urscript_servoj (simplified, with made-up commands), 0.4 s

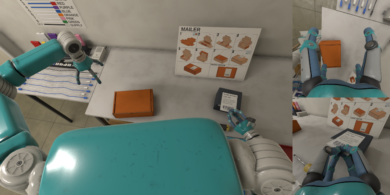R joints -37 22 12 102 129 -34 27, 296 -427 841, 94 27 -18, 7 -71 -70, 0, tips 0 -5 122, 6 0 122, 0 6 123, -6 0 122. L joints 80 58 -73 97 87 -87 -83, 501 260 1043, 8 7 -99, 74 67 10, 126, tips 0 73 123, 73 0 123, 0 -73 123, -73 0 123. Torso joints 518. Base. Camera -10 -69 1653, 48 8 -87, -6 -99 -13
right: servoj([-0.6384, 0.3890, 0.2062, 1.7869, 2.2563, -0.5869, 0.4705])
right: rq_move(255)
right: set_thumb([0.000, -0.005, 0.122])
right: set_index([0.006, 0.000, 0.122])
right: set_middle([0.000, 0.006, 0.123])
right: set_ring([-0.006, 0.000, 0.122])
left: servoj([1.4013, 1.0193, -1.2824, 1.6928, 1.5261, -1.5189, -1.4461])
left: rq_move(0)
left: set_thumb([0.000, 0.073, 0.123])
left: set_index([0.073, 0.000, 0.123])
left: set_middle([0.000, -0.073, 0.123])
left: set_ring([-0.073, 0.000, 0.123])
set_torso([0.518])
set_base([0.000, 0.000, 0.0000])

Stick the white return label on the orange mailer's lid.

right: servoj([-0.6697, 0.4023, 0.2147, 1.8295, 2.2572, -0.5776, 0.4927])
right: rq_move(254)
right: set_thumb([0.000, 0.017, 0.106])
right: set_index([-0.024, 0.000, 0.097])
right: set_middle([0.000, -0.026, 0.095])
right: set_ring([0.026, 0.000, 0.095])
set_base([0.000, 0.000, -0.0001])
